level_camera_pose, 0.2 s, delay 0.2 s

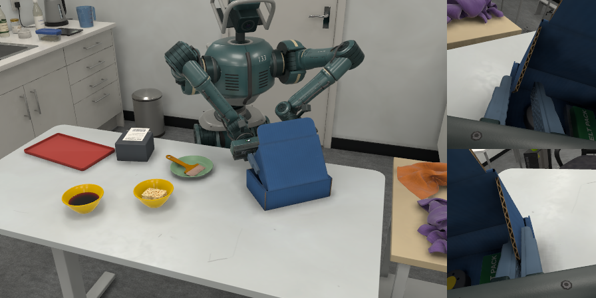R 101 705 1216, 30 34 -89, -95 2 -31, 3. L 286 697 1305, 34 35 -87, -92 -5 -38, 25. Base. Camera 811, -1 46 89, 100 2 0
R525676554530534411405502469003 L571674576534535413408495462025 B500500500

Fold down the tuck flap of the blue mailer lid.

R525677554530535411405503469000 L576665583541545421417482447040
